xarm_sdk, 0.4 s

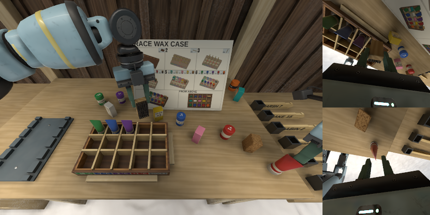R 330 -374 123, -15 -9 -99, 46 -89 1, 30. L 502 71 147, -19 -8 -98, 39 -92 -1, 39. Base. Head 0 47. Camera 215 0 424, 68 0 -73, 0 -100 0
right.set_servo_cartesian([329.8, -374.1, 122.7, 179.5, 9.9, 27.3])
right.set_gripper_position(235)
left.set_servo_cartesian([502.3, 71.1, 146.7, -179.7, 12.0, 23.3])
left.set_gripper_position(304)
base.move(0.0, 0.0, 0.0)
head.move(-0.1, 47.1)

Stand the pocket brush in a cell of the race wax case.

right.set_servo_cartesian([329.7, -374.2, 122.8, 179.6, 9.8, 27.3])
left.set_servo_cartesian([464.9, 14.7, 131.4, -179.6, 12.4, 1.0])
left.set_gripper_position(283)
